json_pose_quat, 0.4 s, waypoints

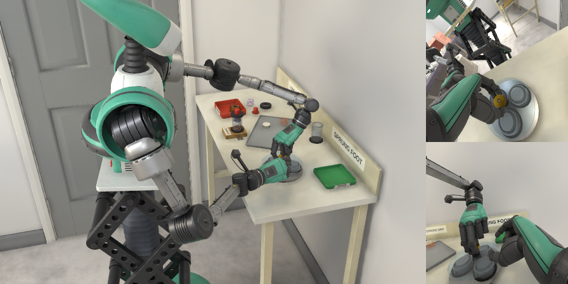R 476 126 87, 42 78 -46, 85 -16 50, 21, tips 16 22 124, 15 72 126, 7 44 74, -10 40 66, -21 39 59. L 497 206 65, 0 0 -100, 93 37 0, 25, tips 14 -25 124, 24 -65 126, 6 -65 125, -10 -43 56, -22 -42 51. Base. Camera 165 -1260 1020, 4 86 -51, 100 -7 -3
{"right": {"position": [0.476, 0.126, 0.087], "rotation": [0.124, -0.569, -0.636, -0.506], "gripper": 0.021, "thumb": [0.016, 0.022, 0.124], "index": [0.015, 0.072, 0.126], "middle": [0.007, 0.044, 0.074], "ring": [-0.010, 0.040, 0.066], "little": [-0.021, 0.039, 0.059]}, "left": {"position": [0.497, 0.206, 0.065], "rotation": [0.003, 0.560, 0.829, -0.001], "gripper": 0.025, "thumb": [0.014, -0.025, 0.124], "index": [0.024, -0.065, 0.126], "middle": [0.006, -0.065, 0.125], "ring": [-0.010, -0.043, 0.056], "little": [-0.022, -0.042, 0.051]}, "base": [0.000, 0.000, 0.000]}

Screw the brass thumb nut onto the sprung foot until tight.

{"right": {"rotation": [0.124, -0.569, -0.637, -0.506], "ring": [-0.010, 0.040, 0.065]}, "left": {"position": [0.497, 0.208, 0.066], "rotation": [0.002, 0.619, 0.785, -0.001], "gripper": 0.010, "thumb": [0.017, -0.039, 0.121], "index": [0.023, -0.057, 0.124], "middle": [0.006, -0.059, 0.123], "ring": [-0.011, -0.043, 0.056], "little": [-0.021, -0.041, 0.051]}}
